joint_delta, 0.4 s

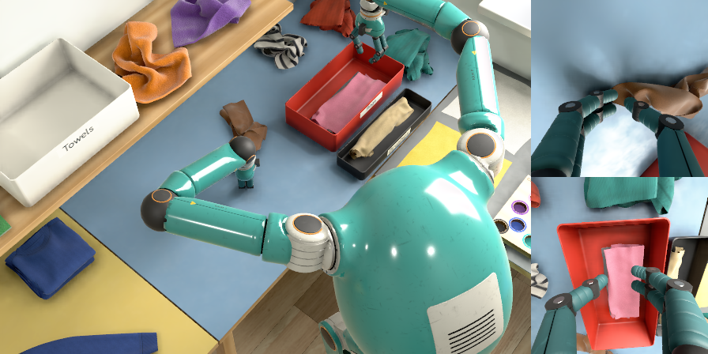R joints 121 63 -88 63 -75 91 5, 636 -291 143, -4 0 -100, -93 -36 3, 32, tips 0 -25 145, 12 24 147, -12 24 147. L joints 104 78 -86 123 -111 59 50, 504 187 18, 31 -15 -94, 84 -42 34, 9, tips 0 15 146, 12 -10 145, -12 -12 146. Torso joints 360. Base. Camera -539 610 1614, 52 -24 -82, -47 -88 -4

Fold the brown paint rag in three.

R500500500500500500500499t500500500i500499500m500499500 L484537501552480504532508t500500500i500491503m500494502 B500500500
